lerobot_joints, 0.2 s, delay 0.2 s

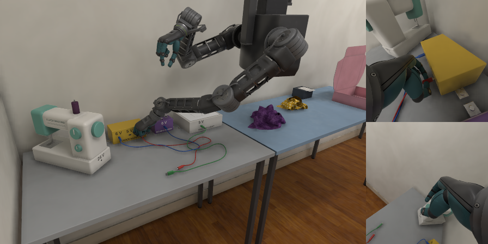R joints 67 0 -54 100 29 -91 41, 521 147 1259, 21 13 -97, 84 49 25, 10, tips 15 29 124, 15 65 126, 7 43 74, -10 40 66. L joints 43 -6 -64 49 2 -53 88, 626 -89 826, 9 -29 -95, -95 -32 1, 0, tips 16 -35 106, 20 -55 108, 7 -45 63, -10 -44 56. Torso joints 457. Base. Camera 690 1137 1443, -22 -89 -40, -97 23 1
{"right_j1.pos": 66.9, "right_j2.pos": 0.5, "right_j3.pos": -53.7, "right_j4.pos": 100.2, "right_j5.pos": 29.2, "right_j6.pos": -90.7, "right_j7.pos": 40.7, "right_grip.pos": 11, "right_thumb_x.pos": 15.3, "right_thumb_y.pos": 28.6, "right_thumb_z.pos": 124.1, "right_index_x.pos": 15.1, "right_index_y.pos": 64.7, "right_index_z.pos": 125.5, "right_middle_x.pos": 6.6, "right_middle_y.pos": 43.1, "right_middle_z.pos": 73.9, "right_ring_x.pos": -10.0, "right_ring_y.pos": 40.5, "right_ring_z.pos": 65.7, "left_j1.pos": 43.1, "left_j2.pos": -5.6, "left_j3.pos": -64.0, "left_j4.pos": 48.6, "left_j5.pos": 1.6, "left_j6.pos": -52.9, "left_j7.pos": 88.5, "left_grip.pos": 0, "left_thumb_x.pos": 15.7, "left_thumb_y.pos": -35.2, "left_thumb_z.pos": 106.3, "left_index_x.pos": 19.7, "left_index_y.pos": -55.2, "left_index_z.pos": 108.4, "left_middle_x.pos": 6.6, "left_middle_y.pos": -45.0, "left_middle_z.pos": 63.0, "left_ring_x.pos": -9.9, "left_ring_y.pos": -43.5, "left_ring_z.pos": 55.7, "t1.pos": 456.6, "forward.pos": 0.0, "left.pos": 0.0, "turn_left.pos": 0.0}

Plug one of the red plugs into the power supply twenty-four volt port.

{"right_j1.pos": 66.9, "right_j2.pos": 0.6, "right_j3.pos": -53.7, "right_j4.pos": 100.3, "right_j5.pos": 29.3, "right_j6.pos": -90.7, "right_j7.pos": 40.6, "right_grip.pos": 11, "right_thumb_x.pos": 15.4, "right_thumb_y.pos": 28.4, "right_thumb_z.pos": 124.2, "right_index_x.pos": 15.0, "right_index_y.pos": 64.5, "right_index_z.pos": 125.5, "right_middle_x.pos": 6.5, "right_middle_y.pos": 43.2, "right_middle_z.pos": 73.8, "right_ring_x.pos": -10.1, "right_ring_y.pos": 40.6, "right_ring_z.pos": 65.1, "left_j1.pos": 43.5, "left_j2.pos": -6.7, "left_j3.pos": -64.0, "left_j4.pos": 47.3, "left_j5.pos": 1.2, "left_j6.pos": -52.9, "left_j7.pos": 89.1, "left_grip.pos": 0, "left_thumb_x.pos": 20.3, "left_thumb_y.pos": -48.9, "left_thumb_z.pos": 98.4, "left_index_x.pos": 21.5, "left_index_y.pos": -40.6, "left_index_z.pos": 97.9, "left_middle_x.pos": 6.6, "left_middle_y.pos": -45.0, "left_middle_z.pos": 63.1, "left_ring_x.pos": -9.9, "left_ring_y.pos": -43.6, "left_ring_z.pos": 55.8, "t1.pos": 456.6, "forward.pos": 0.0, "left.pos": 0.0, "turn_left.pos": 0.0}
